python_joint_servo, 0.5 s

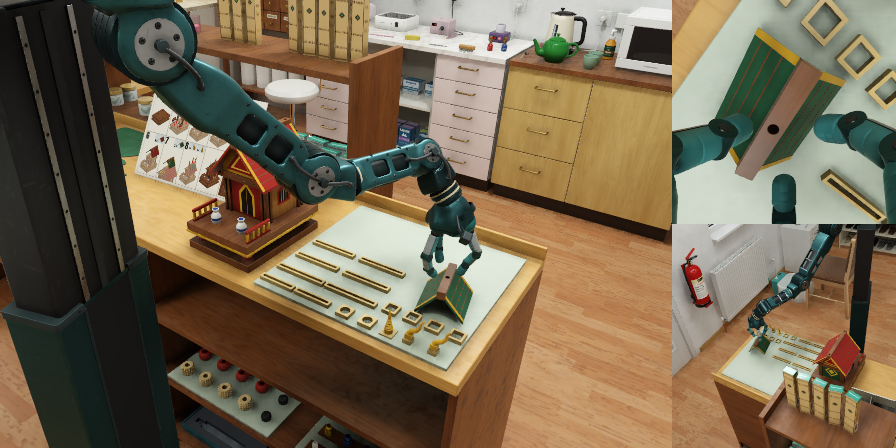R joints -54 38 52 -36 -70 -116, 449 398 956, 1 0 -100, -100 6 -1, 49, tips 0 -33 152, 28 16 153, -28 16 152. Torso joints 833. Base. Camera 541 -630 1627, -27 83 -50, 95 32 2
arm.servo_j([-0.937, 0.668, 0.902, -0.622, -1.216, -2.026])
arm.gripper.move(0.049)
arm.move_thumb(0.000, -0.033, 0.152)
arm.move_index(0.028, 0.016, 0.153)
arm.move_middle(-0.028, 0.016, 0.152)
torso.move(0.833)
base.move(0.000, 0.000, 0.000)

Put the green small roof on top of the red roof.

arm.servo_j([-0.939, 0.705, 0.725, -0.650, -1.106, -1.935])
arm.gripper.move(0.047)
arm.move_thumb(0.000, -0.032, 0.153)
arm.move_middle(-0.027, 0.015, 0.152)
